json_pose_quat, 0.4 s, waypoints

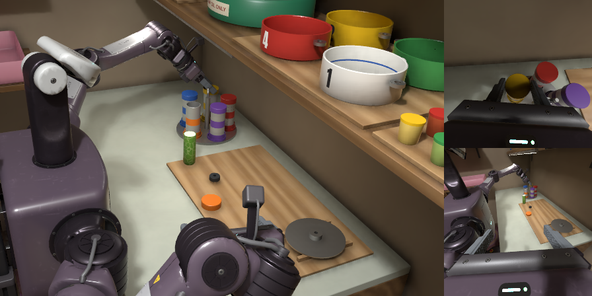R 254 -320 327, 21 91 -36, 98 -22 0, 110. L 659 601 135, 70 -12 -71, -17 -99 0, 54. Base. Camera -41 -868 827, 40 77 -50, 90 -43 5
{"right": {"position": [0.254, -0.320, 0.327], "rotation": [0.352, -0.644, -0.516, -0.442], "gripper": 0.110}, "left": {"position": [0.659, 0.601, 0.135], "rotation": [0.030, 0.921, -0.078, 0.381], "gripper": 0.054}, "base": [0.000, 0.000, 0.000]}

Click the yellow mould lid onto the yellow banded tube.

{"right": {"position": [0.253, -0.321, 0.327], "rotation": [0.352, -0.644, -0.515, -0.443]}, "left": {"position": [0.658, 0.600, 0.121], "gripper": 0.043}}
